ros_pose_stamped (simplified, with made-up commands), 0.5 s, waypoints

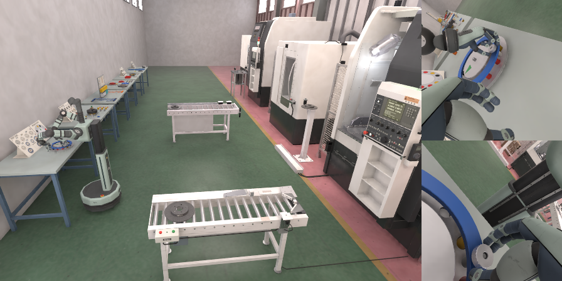R 363 -61 909, 0 -1 -100, -100 -1 0, 34, tips 13 16 104, 20 63 106, 5 63 105, -8 34 55. L 426 188 970, 0 0 -100, -1 100 0, 35, tips 12 -16 104, 20 -63 105, 5 -63 105, -8 -34 55. Base. Camera -1189 3054 2307, -12 -91 -41, -99 12 1
right_pose: {position: {x: 0.3626, y: -0.0613, z: 0.9095}, orientation: {x: 0.711, y: -0.703, z: 0.003, w: 0.004}}
right_gripper: {position: 0.0340}
right_thumb: {thumb_x: 0.0130, thumb_y: 0.0162, thumb_z: 0.1043}
right_index: {index_x: 0.0202, index_y: 0.0629, index_z: 0.1056}
right_middle: {middle_x: 0.0054, middle_y: 0.0627, middle_z: 0.1051}
right_ring: {ring_x: -0.0084, ring_y: 0.0338, ring_z: 0.0552}
left_pose: {position: {x: 0.4265, y: 0.1880, z: 0.9701}, orientation: {x: 0.003, y: -1.000, z: 0.001, w: 0.002}}
left_gripper: {position: 0.0348}
left_thumb: {thumb_x: 0.0121, thumb_y: -0.0156, thumb_z: 0.1043}
left_index: {index_x: 0.0198, index_y: -0.0629, index_z: 0.1055}
left_middle: {middle_x: 0.0054, middle_y: -0.0631, middle_z: 0.1054}
left_ring: {ring_x: -0.0083, ring_y: -0.0336, ring_z: 0.0554}
base: {forward: 0.0000, left: 0.0000, turn_left: 0.000}

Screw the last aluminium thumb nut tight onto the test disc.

right_pose: {position: {x: 0.3627, y: -0.0626, z: 0.9089}, orientation: {x: 0.733, y: -0.680, z: 0.001, w: 0.003}}
right_gripper: {position: 0.0329}
right_thumb: {thumb_x: 0.0130, thumb_y: 0.0173, thumb_z: 0.1043}
right_index: {index_x: 0.0202, index_y: 0.0608, index_z: 0.1056}
right_middle: {middle_x: 0.0054, middle_y: 0.0611, middle_z: 0.1051}
right_ring: {ring_x: -0.0085, ring_y: 0.0339, ring_z: 0.0549}
left_pose: {position: {x: 0.4266, y: 0.1869, z: 0.9700}, orientation: {x: 0.003, y: -1.000, z: 0.001, w: 0.002}}
left_thumb: {thumb_x: 0.0122, thumb_y: -0.0147, thumb_z: 0.1043}
left_index: {index_x: 0.0198, index_y: -0.0629, index_z: 0.1047}
left_middle: {middle_x: 0.0054, middle_y: -0.0628, middle_z: 0.1047}
left_ring: {ring_x: -0.0083, ring_y: -0.0336, ring_z: 0.0556}
base: {forward: -0.0001, left: -0.0001, turn_left: 0.000}
